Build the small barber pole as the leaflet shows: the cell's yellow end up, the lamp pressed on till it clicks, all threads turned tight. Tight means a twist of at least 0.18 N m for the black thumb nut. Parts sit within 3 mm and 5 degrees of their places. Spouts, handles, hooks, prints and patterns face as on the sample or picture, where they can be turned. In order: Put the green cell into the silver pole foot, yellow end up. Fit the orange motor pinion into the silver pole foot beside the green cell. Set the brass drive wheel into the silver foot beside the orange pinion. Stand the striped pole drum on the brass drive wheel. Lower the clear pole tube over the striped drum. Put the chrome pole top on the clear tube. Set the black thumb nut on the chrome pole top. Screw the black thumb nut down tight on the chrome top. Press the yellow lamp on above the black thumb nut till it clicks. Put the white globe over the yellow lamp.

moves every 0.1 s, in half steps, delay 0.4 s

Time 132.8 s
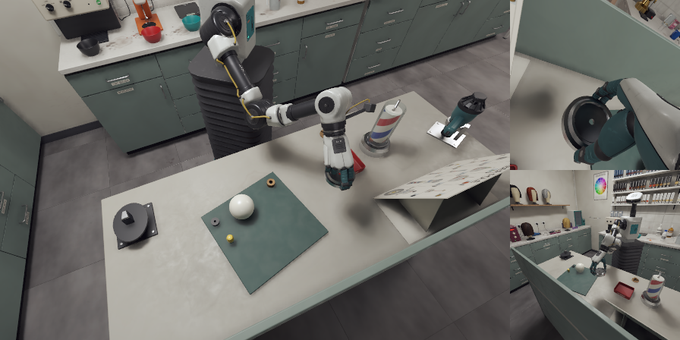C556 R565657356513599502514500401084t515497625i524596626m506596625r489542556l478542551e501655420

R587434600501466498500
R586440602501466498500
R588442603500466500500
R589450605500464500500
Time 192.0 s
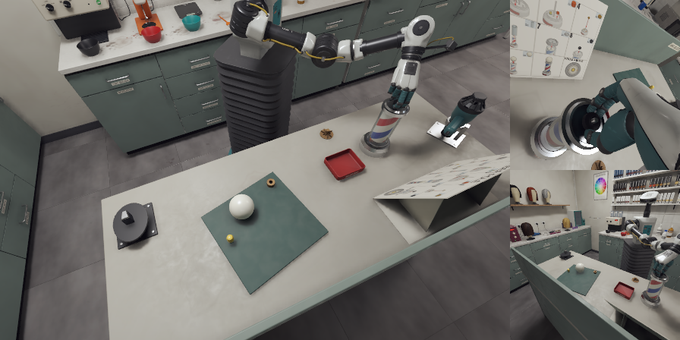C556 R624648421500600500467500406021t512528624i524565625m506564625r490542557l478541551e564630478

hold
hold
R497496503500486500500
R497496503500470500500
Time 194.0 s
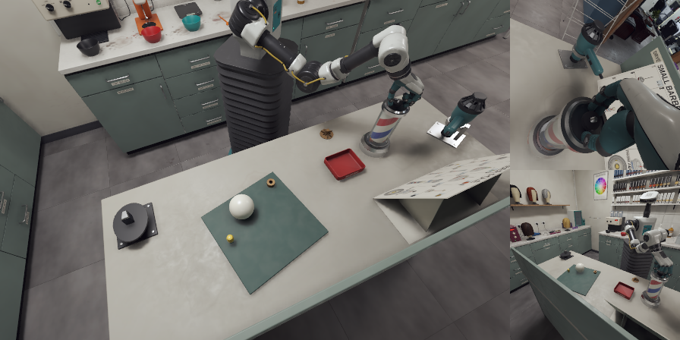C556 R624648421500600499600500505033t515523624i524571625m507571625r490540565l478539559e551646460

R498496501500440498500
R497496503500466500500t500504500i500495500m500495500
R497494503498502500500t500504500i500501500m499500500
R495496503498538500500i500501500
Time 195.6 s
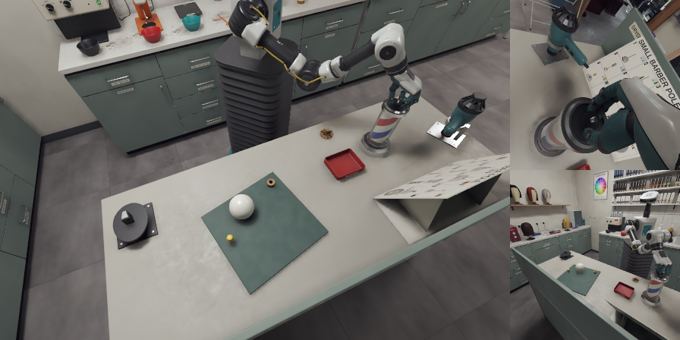C556 R624648421501600501590500457021t514529624i524566625m506564625r490540560l479539555e552649466

R501496502500606502500t504516495i499493498r500501499l500501499
R502496500500598502500
R502496500500588502500t504512497i499495499m500496499
R500496500500572502500t502504499i500499500m500499500
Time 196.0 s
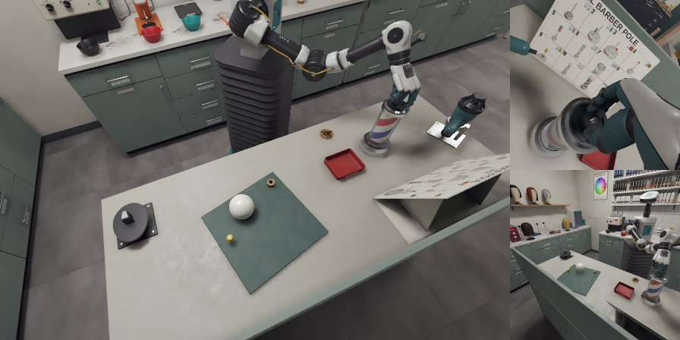C556 R624648421501600501535501406021t513529624i524565625m506564625r490541557l478540552e558645477

R500496500500554502500t501499500i500501500m500501500r500499500l500499501
R500498500500530500500t501497500i500504500m500503500
Rt501497500i500505500m500505500
Rt501498500
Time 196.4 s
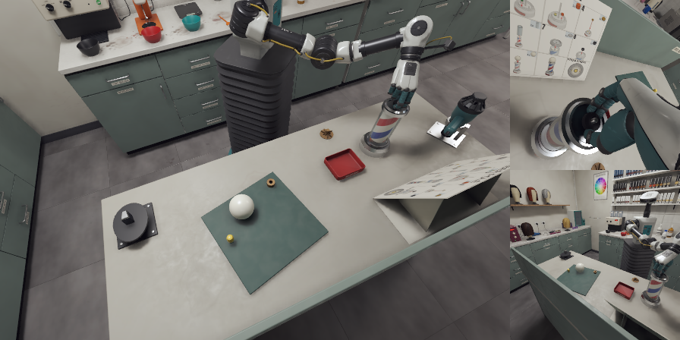C556 R624648421501600500470500405021t513528624i524565625m506564625r490542557l478541552e564632478

hold
hold
R497496503500484502500
R497496503500464502500
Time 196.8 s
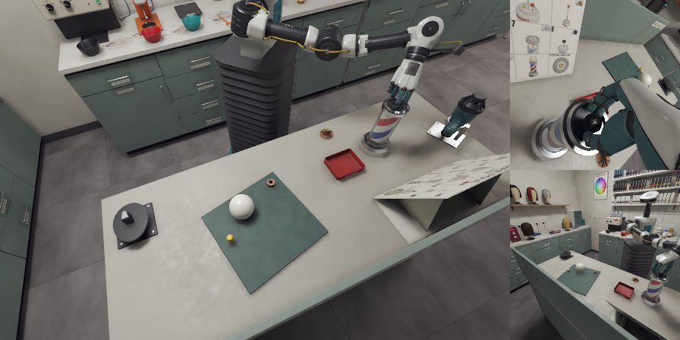C556 R625648421501600500453500412030t512524624i524569625m506568625r490541557l478540552e566622477

R497498503500440500500
R497496505500424500500t501500500r500500502l501500501
R497496503500412500500m500501500r500499504l501499504
R497496503500402500500
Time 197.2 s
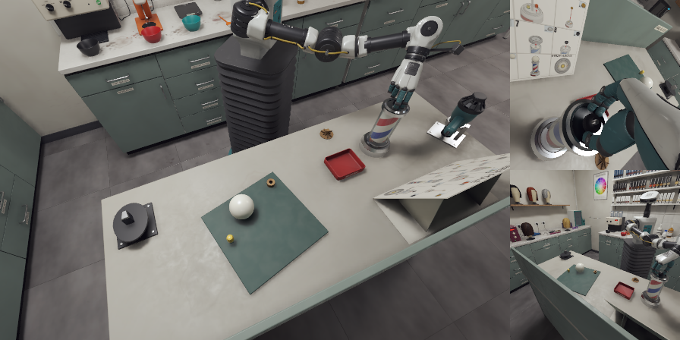C556 R624648421500600500459500409031t513524624i524570625m506570625r490541557l478540552e566623477

R498496501500396500500t501499500r500498503l500499504
R498496501498390500500r500500502l500500502
R500496502498388500500r500500502l500500502
R497498503500390500500
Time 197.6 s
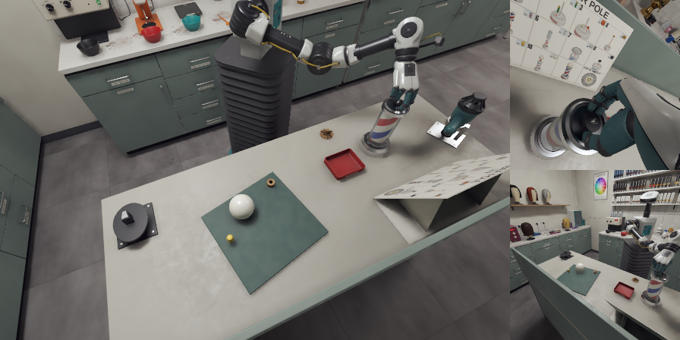C556 R624648421500600501513501401032t514524624i524570625m506570625r490540560l479539555e562639479

R499496504500388500500m500501500r500500502
R497496503500388500500
R500494502500390500500
R498496501502390500500r500501501l501500501
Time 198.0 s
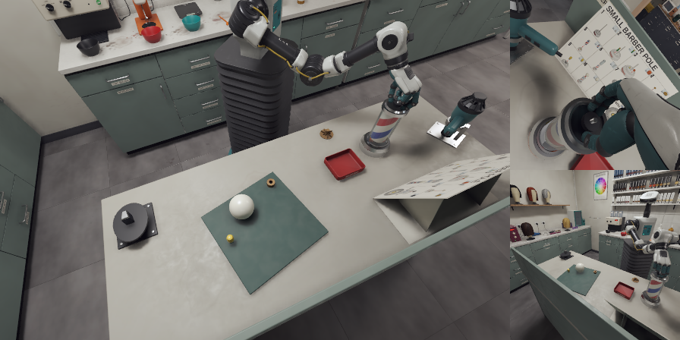C556 R624648421500600500577500436032t514523624i524570625m506570625r490539563l478539558e556648474

R498496501502396500500
R498496501502408499500r500501501
R499494504502416499500i500499500m500499500
R499496504500428500500t501504500i500495500m500495500
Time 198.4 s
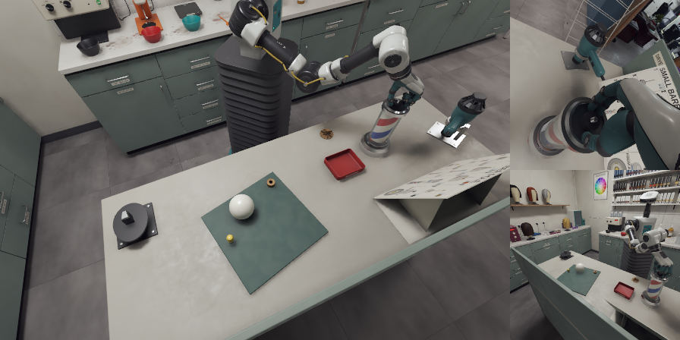C556 R624648421500600499600500509033t514523624i524570625m506571625r490539564l478539559e551646460

R499496504500444500500
R497496503500464500500i499500500m500495500
Rt500503501i500501500m500496500
Ri500501500m500499500
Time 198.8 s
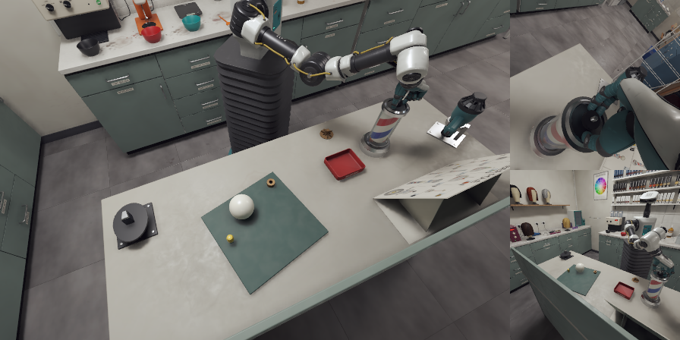C556 R624648421500600500575500566032t514523624i524570625m506570625r491540566l479539559e552631451

Rt500501500i500499500
R497496503500500500500t500505498i499496499m500495498l500500499
Rt501512496i499492498m500492497r500500497l500500498
Rt501513496i499492498m500491497l500500497
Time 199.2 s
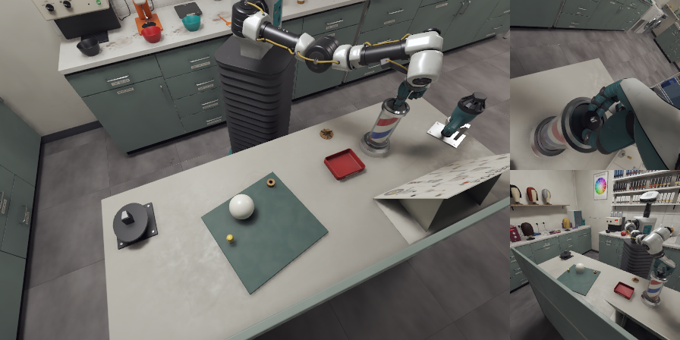C556 R624648421500600500559500581025t515527625i524569626m506566626r491540566l479539559e555617450

R497496503498502500500t501511497m500493497r499500497
R497498503498514500500t501512497m499492497r499500497l501501497
R495500505500528500500r500500497
R495502505500546500500r500500497l501501498
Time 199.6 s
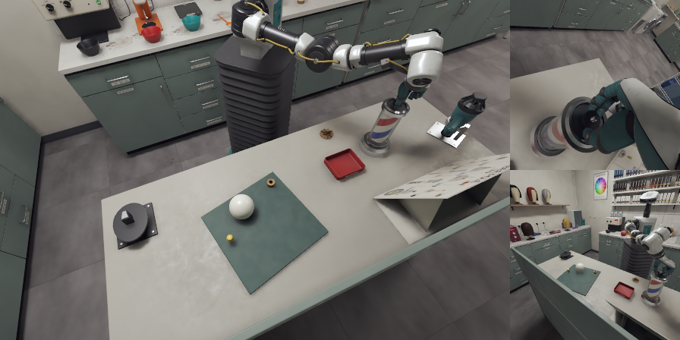C556 R624648421500600501559500581022t515529624i524567625m506566625r491540564l479539558e555616450

R497502503500560500500t502516495i499492498m500491497r500501497l500500498
R497502503500570500500t503518494i499491497m500490496l500500498
R497502505500576500500i499490497r500501498l500500498
R499502506500580500500r500501498l500501498
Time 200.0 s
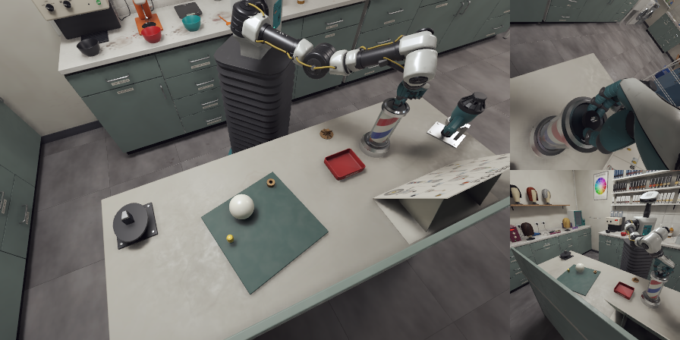C556 R624648421500600500569500573022t515529624i524567625m506565625r490540560l479540555e554623450

R499502506501580502500m500490496
R499502506501578502500
R499502504500578502500r499501499l500501500
R501502504500580500500
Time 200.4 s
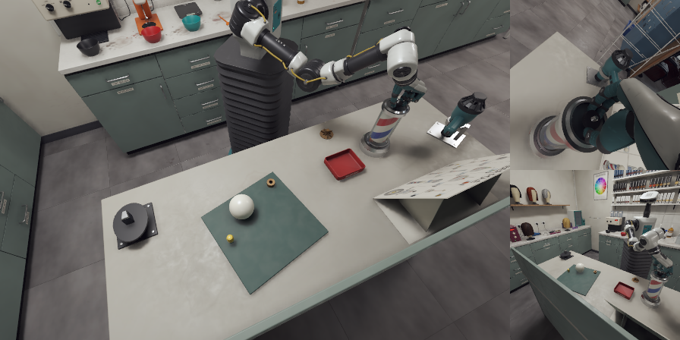C556 R624649421501600500595499532021t515530623i524567625m506565625r490541557l479540552e550639453

R501502504500580500500
R501502504500578502500
R501502504500578502500
R501500504500580502500
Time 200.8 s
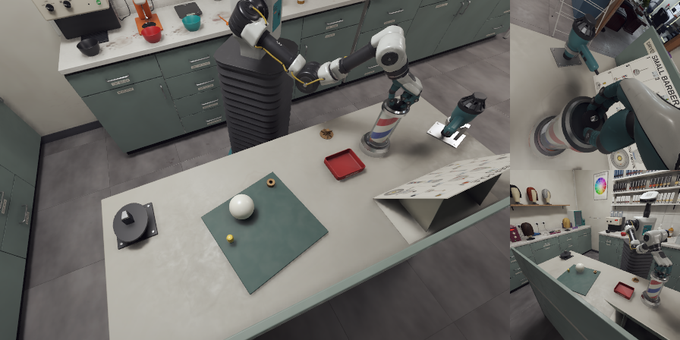C556 R624649421500600500598500478021t515530623i524566625m506564625r490542556l478542551e551648462

R501500504500580502500
R503500503500580502500
R503500503500580502500
R501500502498578501500t502520494i498492498m500493498
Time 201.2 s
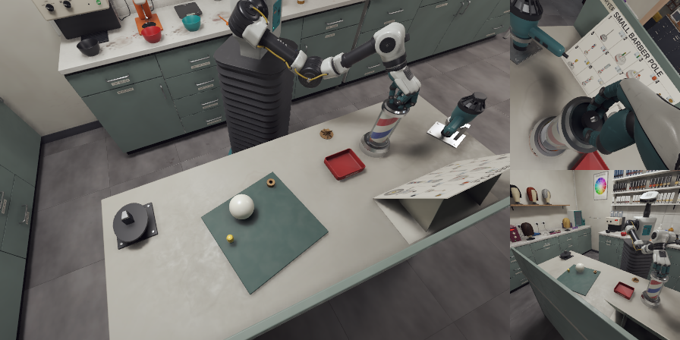C556 R624649421501600501572500430021t515529624i524566625m506564624r489543556l478542551e554649472

R501500502498578501500
R502500500500564502500
R502500500500546502500
R500500500500526502500
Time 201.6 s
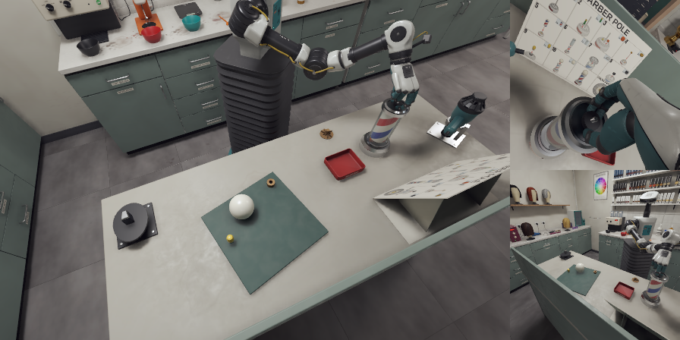C556 R624649421501600501525501403021t515528624i524565624m506563624r489543556l478542551e559644478

hold
R500500500500502500500t505520494m500492497
hold
hold
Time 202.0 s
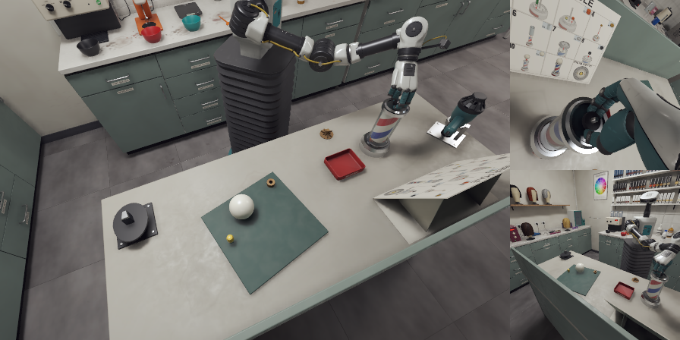C556 R624649421500600500485500401021t513528624i523565625m506564625r489543556l478542551e563635479

R500496500500498500500t503513497i500496499m500495498
R500494502500494500500t500502500i500499500m500499500
R500494502500480502500t499498500i500502500m500502500
R501494502500462502500t499497500i500504500m500504500
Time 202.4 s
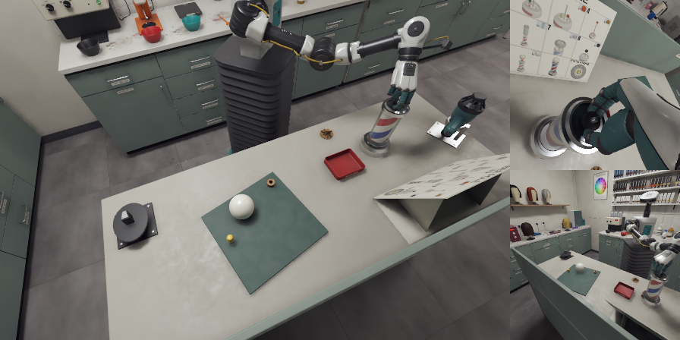C556 R624649421500600500482500402021t514528624i523565625m506563625r489543556l478542551e563634479

R499496504500432500500m500504500
R497496503500406500500i500501500
R495496503498392500500t500499500i500501500m500503500r500498502l500499501
R498494501499388498500t501499500m500503500r500498506l501498505
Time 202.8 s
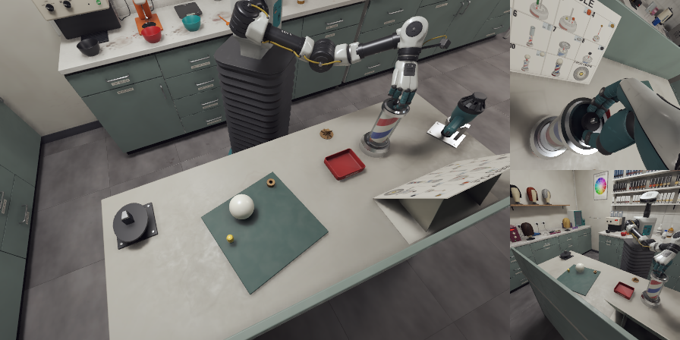C556 R624648421500600501491500400025t514525624i523566625m506565625r489543556l478542551e563635479

R498496501500386498500r500500505l500499503
R500496502500386500500t501499500i500501500r500500503l501499505
R499496504500384500500r500500502l501499504
R499496504500386500500r500500502
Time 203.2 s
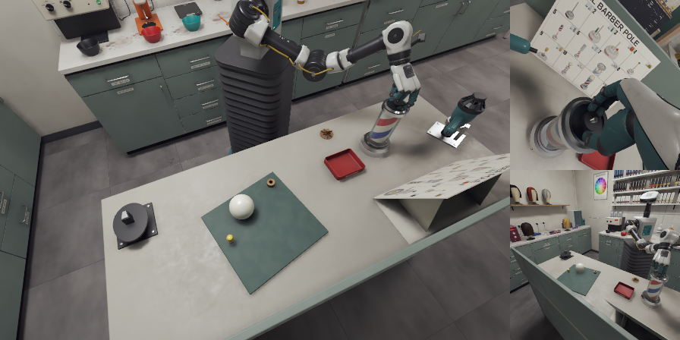C556 R624648421500600500553500415030t513524624i523569625m506569625r490541557l478541552e558645478

R498496501500388500500r500500502l500500502
R498496501500390500500r500500502
R500494502502400499500r500500502
R500494502502410500500
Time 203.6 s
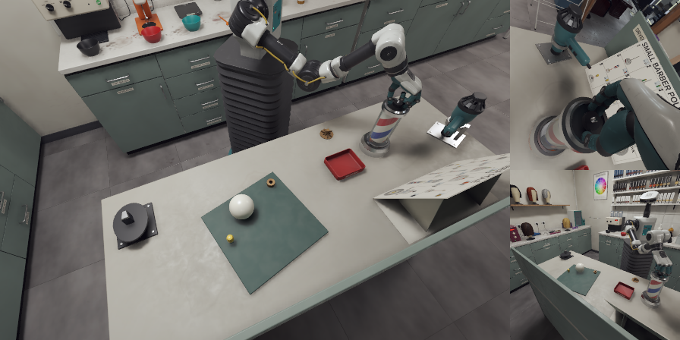C556 R624648421500600500598500479032t514523624i523570625m506571625r490541562l479539558e552648465

R497496503502420500500t500504500i500497500m500496500r500499501
R497496503500436500500
R497496503500454498500t500504500i500497500m500495500
R497496503500476500500t500504500i500501500m500501500
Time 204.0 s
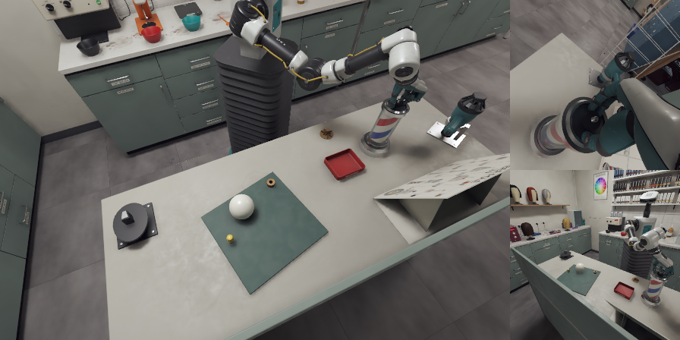C556 R624648421500600500587500550032t515523624i523570625m506571625r490541565l478539559e551638453

R497496503m500501500
Rt501503499i500498500m500497499
R497496505t501508497i500494499m500493498r500501498l501500498
Rt501514495i499491498m500491497r500500497
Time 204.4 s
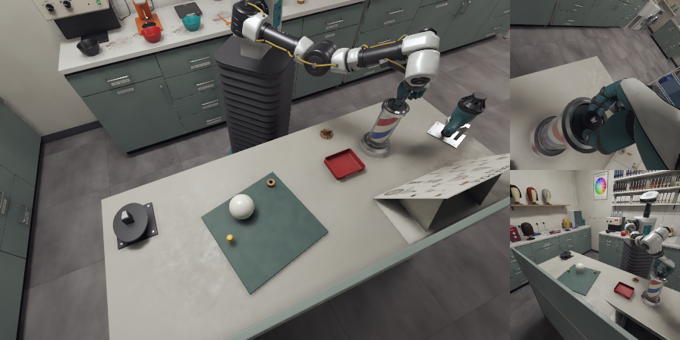C556 R624648421500600500560499580025t515527624i523568625m506567625r490540566l478539559e554620450

Rt501514496r500500497l501500497
Rt501512497i499494499r500500497
R497496503500508500500t501511497m500494498r500500497l501500498
R497498503500520500500r500500497l500500498
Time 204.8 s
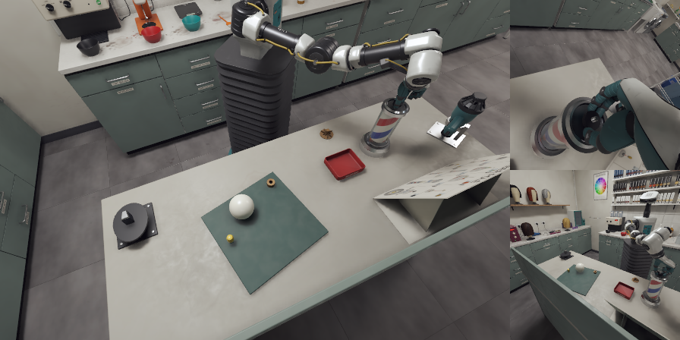C556 R624648421500600500559500581022t515530623i524568625m506566625r490540564l479539558e555617450

R495500505500540500500l500500498
R495502505500558500500m499493498r500501497l500501498
R497504505500570500500t503512497l500501498
R497502505500576500500t504514496i499493498m499491497r500501498l500501498
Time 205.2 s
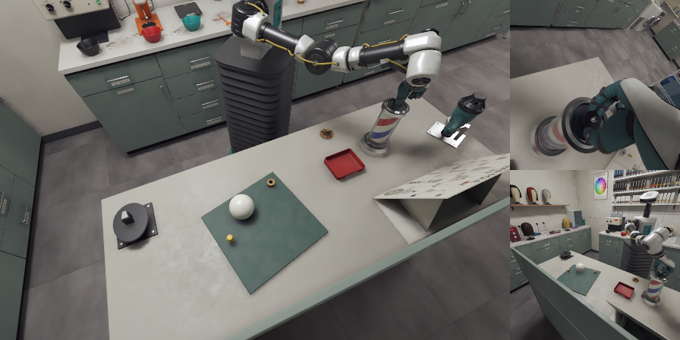C556 R624648421500600500562500579022t515530623i524567625m507566625r490540561l479540555e555619450

R497502503500578500500t504516495i499492498m500491497r500501498
R499502504500578502500t504517495i499491498m500490497l500501499
R499502504500580502500r500501499l500501499
R499502504500578502500r500502499
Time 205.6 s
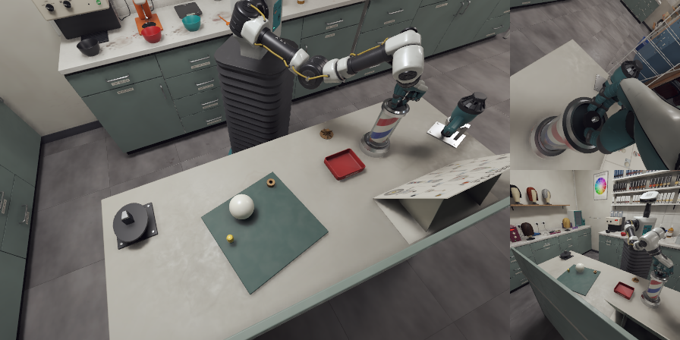C556 R624649421500600500588500548021t514530623i524567625m506566625r490541558l478541553e551635451

R499502504500578502500
R499502504500580502500
R499502504500580502500
R499502504500580502500
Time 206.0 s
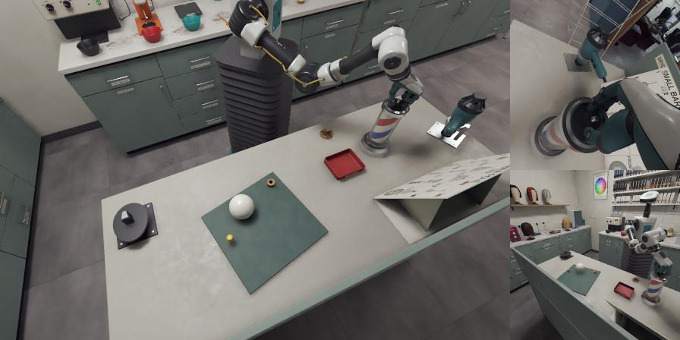C556 R624649421501600500600499495021t514531623i524567625m506565625r490542556l478542551e550646459

R499502504500580502500
R501502502500578502500
R501502502499578504500
R500502502499578504500
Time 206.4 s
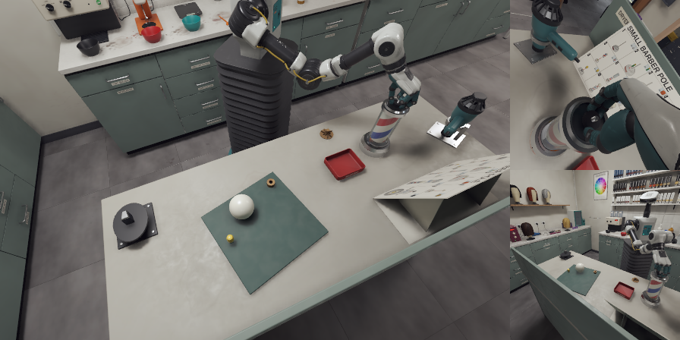C556 R624649421501600501583500444020t515531623i524567625m506565625r490543556l478542551e553649469

R500502502500580502500
R500500502500580502500
R500500502498570501500
R500500500498552501500
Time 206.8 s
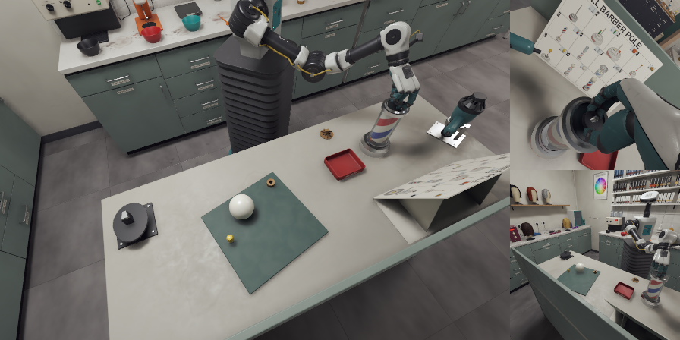C556 R624649422501600501542500409020t514530623i524566625m506564625r490543556l478542551e557646477

R498500500500532502500t507518494
hold
hold
hold
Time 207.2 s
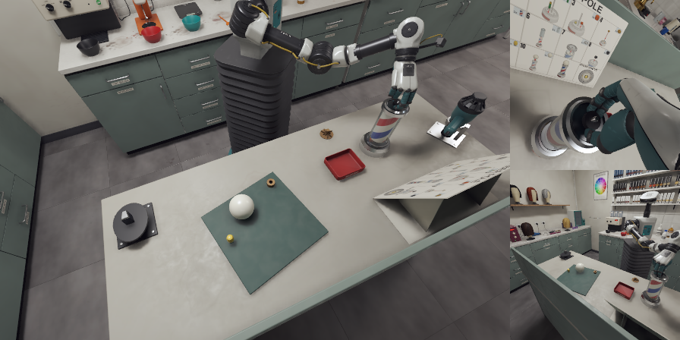C556 R624649422501600500492500400020t512530623i524565625m506564625r490543556l478542551e562638479

R500502502500506502500t509528490i498488496m500488495
R500502502500510502500t510530488i497487495m500487494
R498502501500510502500t510532487i497485495m499485494
R498504501500510500500
R498504501500512500500t511532487
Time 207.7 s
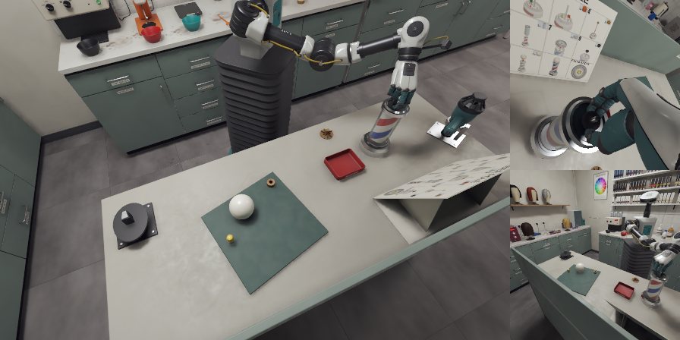C556 R624649422501600500483500401020t512530623i524565625m506564625r490543556l478542551e563635479

R498504501500510502500i498484495
hold
R500504502500504502500
hold
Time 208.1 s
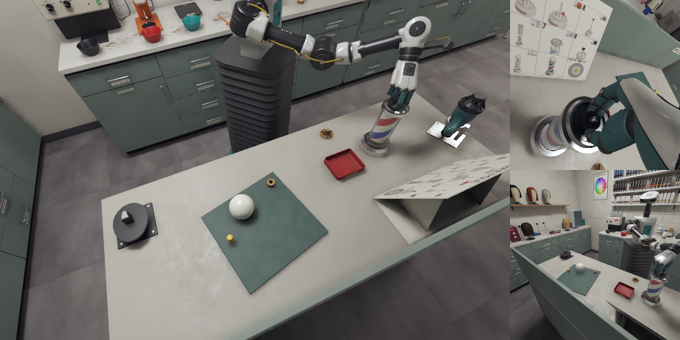C556 R624649422501600500477500403019t512530623i523565625m506563625r490543556l478542551e564633479

hold
R498502501501504502500
R498502501501506502500
R498504501500508502500t512532486i497484494m500485493
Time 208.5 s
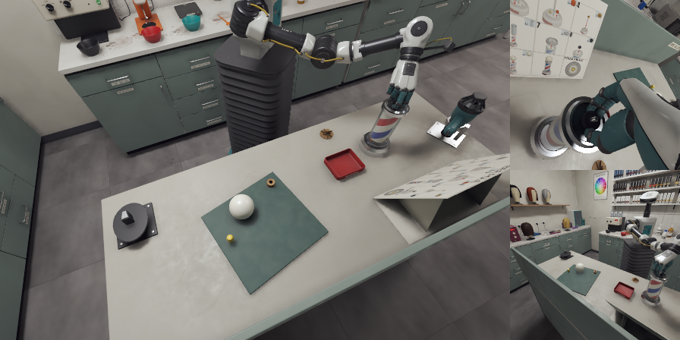C556 R624649422501600500472500404019t512530624i524565625m506563625r490543556l478542551e564632478

R498504501500510502500
R500504502500510502500
R500504502500510500500
hold
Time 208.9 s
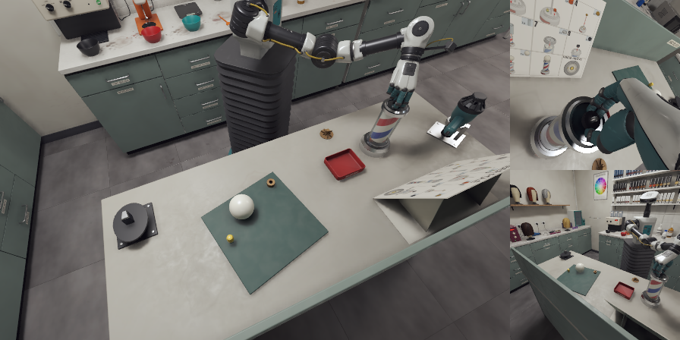C556 R624649422501600500470500405019t512530624i524565625m506563625r490543556l478542551e564631478

hold
hold
R498504501501506502500t513540480i496480492m498482491
R498504501501512502500t513541479i496479492m498481491
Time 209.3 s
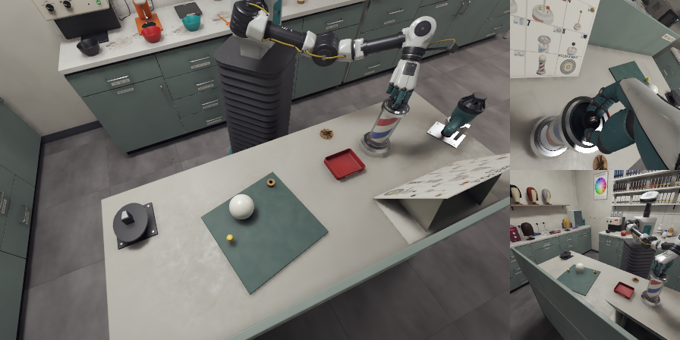C556 R624649422501600500464500407019t513530624i524565625m507563625r490543556l478542551e565629478

R498504501500514502500
R497504503500516502500t513541478i497478491
R497504503500514502500
R498504501500514502500
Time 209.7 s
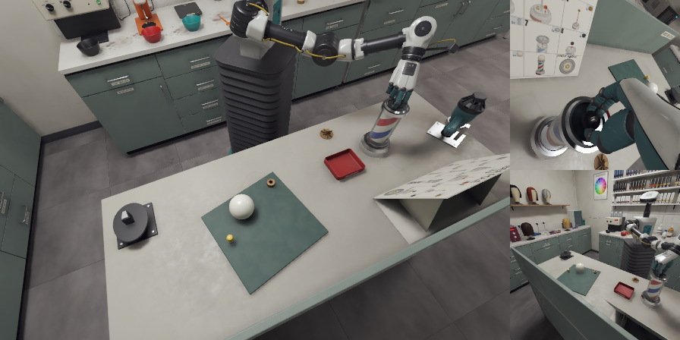C556 R624649422501600500462500407019t513530624i524565625m506563625r490543556l478542551e565628478

Ri497475490m502487493
hold
Rt512539480
hold
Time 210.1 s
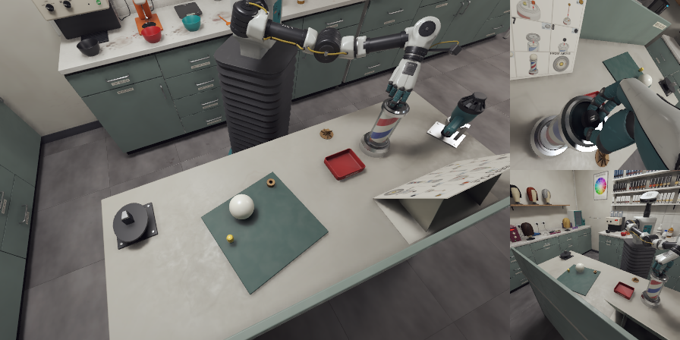C556 R624649422501600500454500411016t514532623i523567625m503559624r490543556l478542551e566624477

hold
R498498500501498502500t506522492i499487496m501493497
R498492500501494502500t500501500i500499500m500499500
R498492500t500498500i500502500m500502500
Rt500497500i499504500m500504500
Rt500493500i500507500m500509500r500499502l500499501
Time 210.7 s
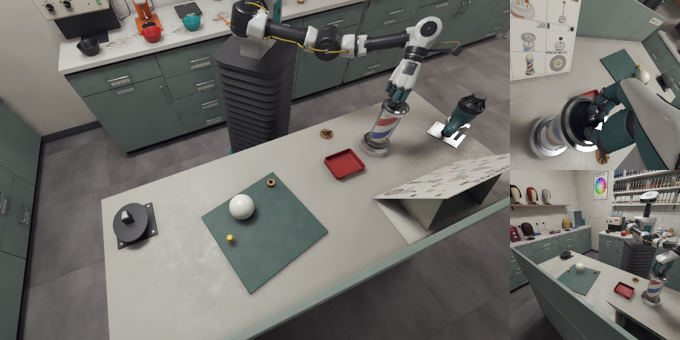C556 R624649422501600499451500413016t514532623i522567625m504559624r490543556l478542551e566623477

Rt501493500m501510501r500496503l501497503
Ri501500500m502507501r500499505l500499504
Rt501499501i501497500r500499504l500499503
Rr499501505l500501504
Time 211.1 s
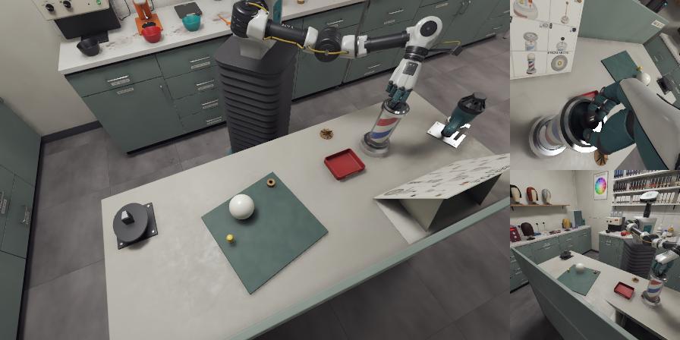C556 R623649422500600500453500412023t514528624i523569625m504562624r490543556l478542551e566623477

Ri500499500m501502500l501499504
Rm501501501r500500503l501499504
Rm501501501
Rm501501501r500500501
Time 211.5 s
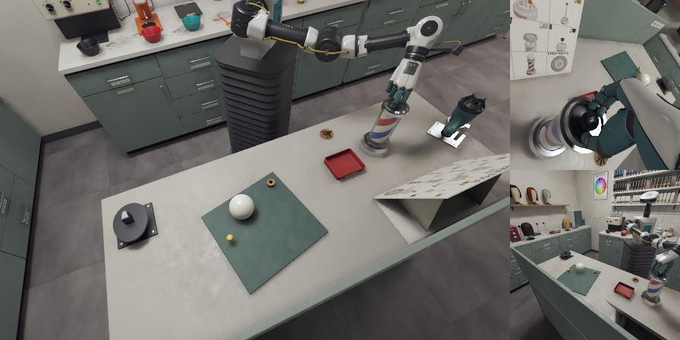C556 R624648422500600500453500412035t515521624i524572625m505571625r490541561l478540555e566623477

Rr500499501
hold
R500498502
hold
R500498502m500502500
hold
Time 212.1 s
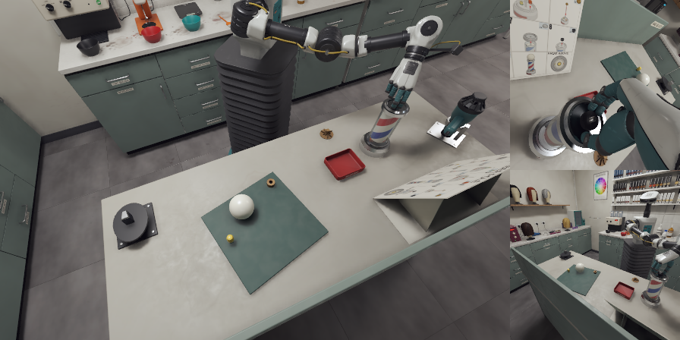C556 R623648422499600500453500412034t515522625i524571625m507571625r490540566l479539560e566623477

hold
R499470504
R498444501t500495499i500504500m499506500
R490434489499502498500m499504500
R478448472497504495500t500497500m500502500
R459470440498508493500
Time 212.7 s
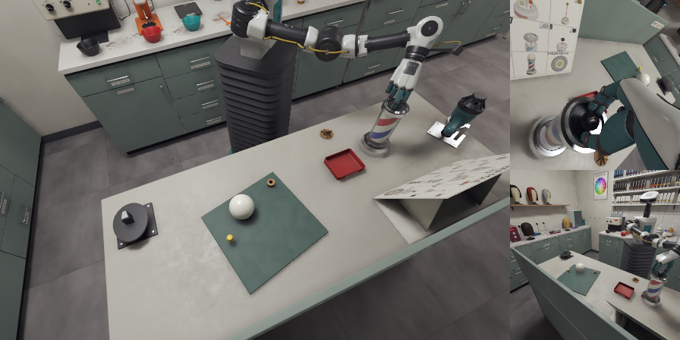C556 R624648422500600500453500412033t515523625i524571625m507571625r490540566l479539560e566623477

R441488413498510493500m500499500
R424510393497512495500
R418518391495510495500
R411524394495510495500
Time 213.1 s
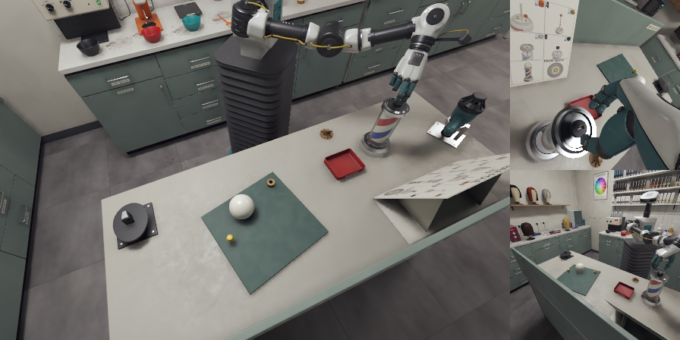C556 R622638419501600499452500412042t515518624i524575625m506576625r490540566l479539560e566618475

R409526399497510495500
R405528400497512497500
R403528402497512497500
R400528405497510497500
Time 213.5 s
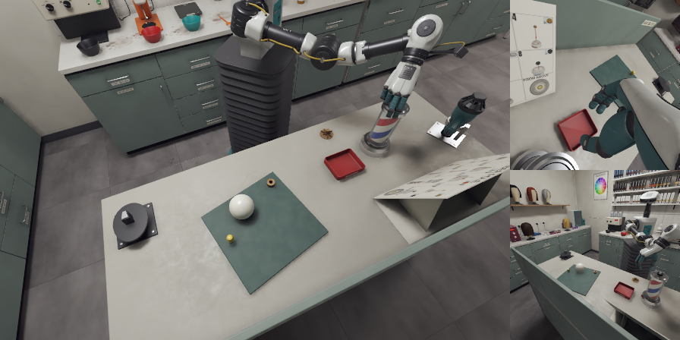C556 R609639399505600497446501416042t515518624i524575625m506575625r490540566l479539560e561625463

R397530409497510497500
R394530412497510497500
R393528416497510497500
R391528417496508499500
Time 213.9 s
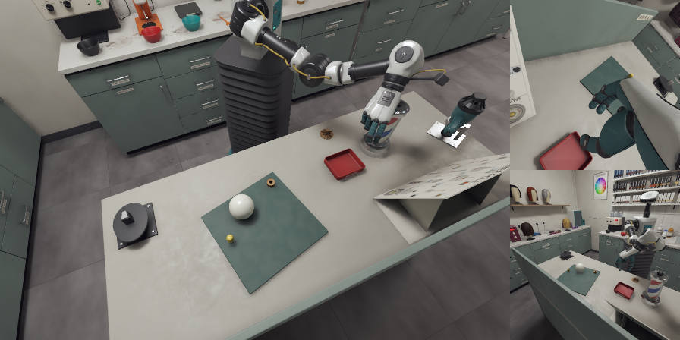C556 R590645378508600495439501420042t515518624i524575625m506575625r490540566l479539560e550634450

R388528421496508499500
R384530426498506500500
R384528428499506498500
R380530433497506497500
